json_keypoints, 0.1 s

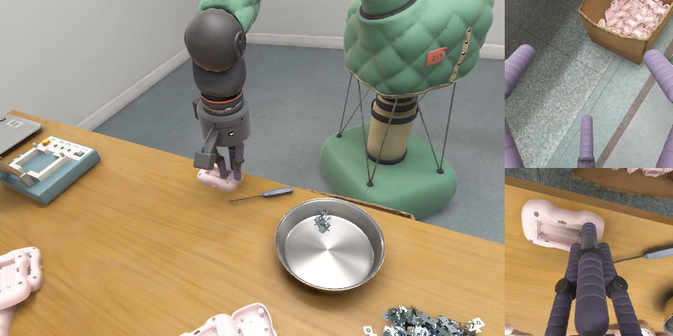R 443 -728 783, -6 -9 -99, 1 100 -9, 18. L 600 49 855, 6 -79 -62, -98 -17 13, 102. Camera 868 -761 1171, -72 12 -68, 29 95 -14
{"right": {"points": [450.9, -717.7, 902.5, 443.2, -747.2, 784.8, 443.5, -708.9, 781.5]}, "left": {"points": [592.5, 143.3, 929.2, 540.0, 38.6, 862.9, 659.2, 59.6, 847.6]}}

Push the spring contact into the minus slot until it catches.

{"right": {"points": [446.9, -722.3, 910.9, 438.1, -758.4, 794.3, 434.9, -710.3, 789.7]}, "left": {"points": [592.4, 143.5, 929.2, 540.0, 38.6, 862.9, 659.2, 59.7, 847.8]}}
